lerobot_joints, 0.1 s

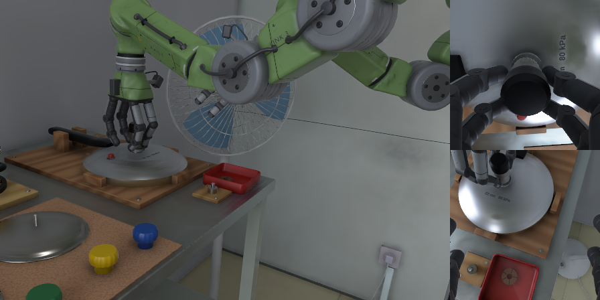R joints -29 -44 66 98 145 97 -112, 463 -17 164, 60 22 -77, 35 -94 0, 126, tips 18 -74 146, 18 74 146, -18 74 146, -18 -74 146. L joints -11 29 15 65 126 140 129, 597 97 66, 0 0 -100, -99 13 0, 30, tips 19 22 147, 18 -24 146, -18 -23 147, -18 24 146. Torso joints 762. Base. Camera 38 738 321, 44 -85 -30, -88 -48 8
{"right_j1.pos": -28.6, "right_j2.pos": -44.1, "right_j3.pos": 66.5, "right_j4.pos": 98.0, "right_j5.pos": 145.0, "right_j6.pos": 96.9, "right_j7.pos": -112.1, "right_grip.pos": 100, "right_thumb_x.pos": 18.4, "right_thumb_y.pos": -74.1, "right_thumb_z.pos": 146.5, "right_index_x.pos": 18.4, "right_index_y.pos": 73.7, "right_index_z.pos": 146.4, "right_middle_x.pos": -18.4, "right_middle_y.pos": 74.0, "right_middle_z.pos": 146.3, "right_ring_x.pos": -18.4, "right_ring_y.pos": -73.9, "right_ring_z.pos": 146.4, "left_j1.pos": -11.0, "left_j2.pos": 29.2, "left_j3.pos": 14.9, "left_j4.pos": 65.0, "left_j5.pos": 125.9, "left_j6.pos": 140.3, "left_j7.pos": 129.5, "left_grip.pos": 24, "left_thumb_x.pos": 18.9, "left_thumb_y.pos": 22.4, "left_thumb_z.pos": 147.0, "left_index_x.pos": 18.4, "left_index_y.pos": -23.9, "left_index_z.pos": 146.3, "left_middle_x.pos": -18.4, "left_middle_y.pos": -23.3, "left_middle_z.pos": 146.6, "left_ring_x.pos": -18.4, "left_ring_y.pos": 23.8, "left_ring_z.pos": 146.4, "t1.pos": 761.9, "forward.pos": 0.0, "left.pos": 0.0, "turn_left.pos": 0.0}

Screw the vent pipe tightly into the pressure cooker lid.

{"right_j1.pos": -28.6, "right_j2.pos": -44.1, "right_j3.pos": 66.5, "right_j4.pos": 98.0, "right_j5.pos": 145.0, "right_j6.pos": 96.9, "right_j7.pos": -112.1, "right_grip.pos": 100, "right_thumb_x.pos": 18.4, "right_thumb_y.pos": -73.8, "right_thumb_z.pos": 145.8, "right_index_x.pos": 18.4, "right_index_y.pos": 74.1, "right_index_z.pos": 146.3, "right_middle_x.pos": -18.4, "right_middle_y.pos": 74.3, "right_middle_z.pos": 146.2, "right_ring_x.pos": -18.4, "right_ring_y.pos": -73.8, "right_ring_z.pos": 146.4, "left_j1.pos": -11.1, "left_j2.pos": 29.1, "left_j3.pos": 14.8, "left_j4.pos": 65.2, "left_j5.pos": 125.9, "left_j6.pos": 140.4, "left_j7.pos": 130.5, "left_grip.pos": 12, "left_thumb_x.pos": 18.9, "left_thumb_y.pos": 16.4, "left_thumb_z.pos": 147.0, "left_index_x.pos": 18.4, "left_index_y.pos": -15.1, "left_index_z.pos": 146.2, "left_middle_x.pos": -18.4, "left_middle_y.pos": -18.3, "left_middle_z.pos": 146.6, "left_ring_x.pos": -18.4, "left_ring_y.pos": 17.8, "left_ring_z.pos": 146.4, "t1.pos": 761.9, "forward.pos": 0.1, "left.pos": -0.1, "turn_left.pos": 0.0}
